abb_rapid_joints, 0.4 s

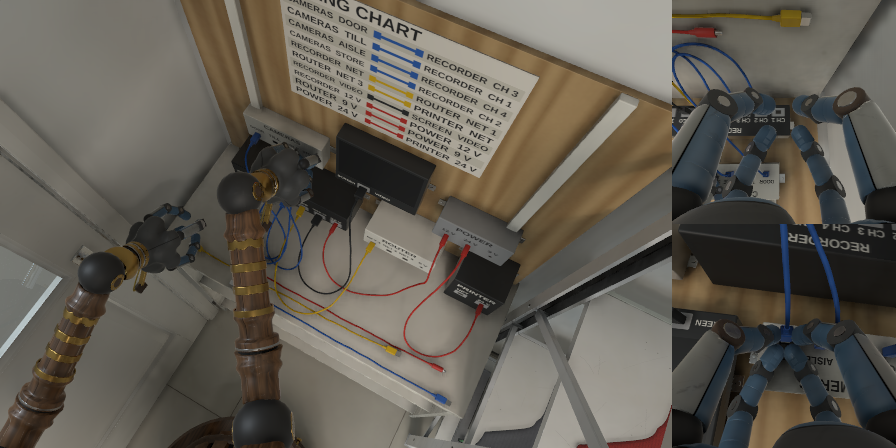R joints -34 38 -2 74 -24 -77 -18, 856 160 245, 68 -2 -73, 46 79 41, 11, tips 0 -17 179, 20 4 178, 0 13 175, -13 0 175. L joints -46 -17 53 124 15 -68 -45, 626 353 139, 70 0 -72, -50 71 -49, 34, tips 0 27 179, 27 0 179, 0 -27 179, -27 0 179. Torso joints 531. Base. Camera 409 -166 1264, 33 17 -93, 48 -88 0
T_ROB_R: MoveAbsJ [-33.9,38.3,-1.9,74.4,-24.3,-77.3,-17.9], vmax, fine, tool0;
T_ROB_R: g_MoveTo 11.0;
T_ROB_R: Set_thumb [0.0,-17.5,178.6];
T_ROB_R: Set_index [20.4,4.4,178.1];
T_ROB_R: Set_middle [0.3,13.1,175.3];
T_ROB_R: Set_ring [-12.8,-0.5,175.2];
T_ROB_L: MoveAbsJ [-46.2,-17.4,53.0,123.8,14.7,-68.0,-45.2], vmax, fine, tool0;
T_ROB_L: g_MoveTo 34.2;
T_ROB_L: Set_thumb [0.0,26.8,178.7];
T_ROB_L: Set_index [26.8,0.1,179.0];
T_ROB_L: Set_middle [-0.1,-27.0,179.0];
T_ROB_L: Set_ring [-27.0,-0.4,179.2];
Set_torso [530.5];
Set_base [0.0,0.0,0.0];

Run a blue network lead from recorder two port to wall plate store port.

T_ROB_R: MoveAbsJ [-33.6,39.1,-1.8,73.1,-24.1,-76.5,-17.9], vmax, fine, tool0;
T_ROB_R: g_MoveTo 0.0;
T_ROB_R: Set_thumb [0.0,-13.5,176.1];
T_ROB_R: Set_index [13.2,-0.5,174.9];
T_ROB_R: Set_middle [0.3,12.7,175.2];
T_ROB_R: Set_ring [-12.4,-0.4,175.1];
T_ROB_L: g_MoveTo 34.5;
T_ROB_L: Set_thumb [0.0,26.9,178.7];
T_ROB_L: Set_index [26.7,0.0,179.0];
T_ROB_L: Set_middle [0.0,-27.2,178.8];
T_ROB_L: Set_ring [-27.6,-0.4,179.0];
